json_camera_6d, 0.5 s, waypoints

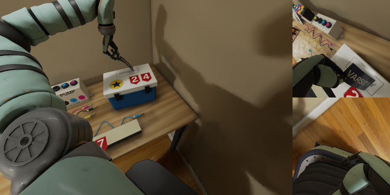R 246 749 584, -42 -28 86, 21 89 40, 81, tips 13 -10 103, 18 89 104, 3 90 105. L -132 -197 524, 56 43 71, 79 -54 -29, 0, tips 14 -43 102, 14 -51 104, 6 -38 53. Base. Head 36 44. Camera 1347, -8 -63 -77
{"right": {"position": [0.246, 0.749, 0.584], "rotation": [0.881, -0.351, 0.316, 0.214, 0.893, 0.395], "gripper": 0.081, "thumb": [0.013, -0.010, 0.103], "index": [0.018, 0.089, 0.104], "middle": [0.003, 0.090, 0.105]}, "left": {"position": [-0.132, -0.197, 0.524], "rotation": [-0.253, -0.722, 0.644, 0.790, -0.538, -0.293], "gripper": 0.000, "thumb": [0.014, -0.043, 0.102], "index": [0.014, -0.051, 0.104], "middle": [0.006, -0.038, 0.053]}, "base": [0.000, 0.000, 0.000], "head": [0.626, 0.769]}

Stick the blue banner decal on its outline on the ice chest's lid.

{"right": {"position": [0.246, 0.749, 0.584], "rotation": [0.881, -0.352, 0.315, 0.214, 0.892, 0.397], "gripper": 0.081, "thumb": [0.013, -0.010, 0.103], "index": [0.018, 0.089, 0.104], "middle": [0.003, 0.090, 0.105]}, "left": {"position": [-0.134, -0.199, 0.525], "rotation": [-0.271, -0.722, 0.636, 0.786, -0.547, -0.287], "gripper": 0.001, "thumb": [0.016, -0.053, 0.097], "index": [0.016, -0.039, 0.099], "middle": [0.006, -0.038, 0.053]}, "base": [0.000, 0.000, 0.000], "head": [0.625, 0.769]}
